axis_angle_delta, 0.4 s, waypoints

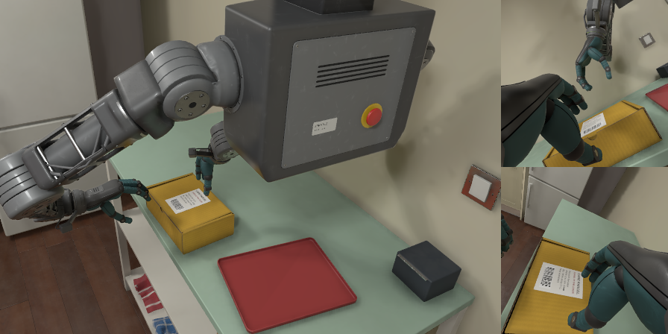R 320 89 178, 4 11 -99, 98 -21 2, 60, tips 15 9 124, 21 84 126, 4 85 125, -13 85 122. L 363 267 121, -8 -71 -70, -5 70 -71, 64, tips 15 -7 125, 21 -86 126, 4 -86 125, -13 -87 122. Base. Camera -599 487 865, 73 -43 -53, -48 -87 5

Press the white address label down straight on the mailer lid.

right position: 0.0 0.0 0.0; rotation: -0.41 -0.58 0.70 0.8; gripper: 6.0; thumb: 0.0 0.0 0.0; index: 0.0 0.0 0.0; middle: 0.0 0.0 0.0; ring: 0.0 0.0 0.0
left position: -0.2 1.3 0.9; rotation: -0.33 -0.50 -0.80 0.3; gripper: 6.4; thumb: 0.0 0.0 0.0; index: 0.0 -0.1 -0.1; middle: 0.0 -0.1 0.0; ring: 0.0 0.0 0.0
base: 0.0 0.0 0.0
